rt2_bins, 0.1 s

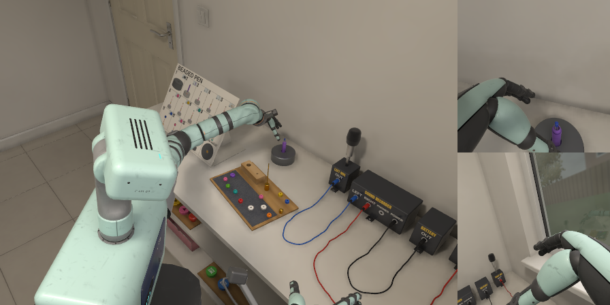R 434 -111 438, 36 82 -44, 93 -30 21, 81, tips 13 -10 103, 18 89 104, 3 90 105. L 385 780 131, 59 -6 -81, -2 -100 6, 81, tips 12 10 103, 19 -87 105, 5 -87 106. Base. Camera 318 -456 981, -8 78 -62, 99 10 0

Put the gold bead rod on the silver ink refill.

0 128 128 128 128 128 128 0 128 128 128 128 128 128 128 128 128 128 127 129 128 128 128 0 128 126 129 128 132 129 128 133 128 128 128 128
